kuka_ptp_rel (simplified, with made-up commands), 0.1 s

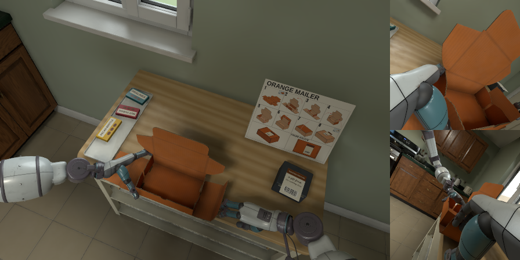R joints 53 72 -52 109 136 -49 -85, 538 -239 897, 5 46 -89, 9 88 46, 55, tips 22 20 153, 30 96 154, 6 95 154. L joints 54 64 -66 113 126 -9 6, 578 105 870, -12 -92 -38, -99 11 6, 119, tips 2 16 148, 28 -162 129, 6 -161 131. Torso joints 485. Base. Camera 224 -156 1823, 55 15 -82, 34 -94 6

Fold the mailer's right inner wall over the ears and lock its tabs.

R: PTP_REL {A1 1.00, A2 -0.92, A3 -0.22, A4 0.70, A5 -1.65, A6 0.51, A7 2.36}
R: GRIP(56.5)
L: PTP_REL {A1 -0.25, A2 0.04, A3 0.26, A4 0.04, A5 0.12, A6 -0.07, A7 -0.18}
L: SET_thumb({thumb_x -3.0, thumb_y -1.0, thumb_z -1.0})
